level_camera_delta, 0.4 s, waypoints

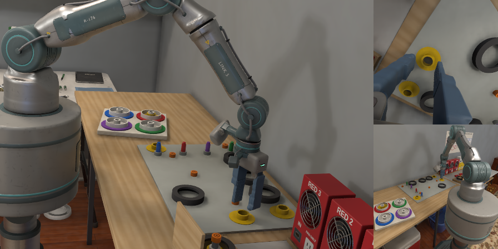R 213 616 1184, 0 100 0, -64 -1 77, 45. Base. Camera 676, 4 33 94, 99 -11 0

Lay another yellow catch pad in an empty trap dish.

R500504501499500499500 B500500500
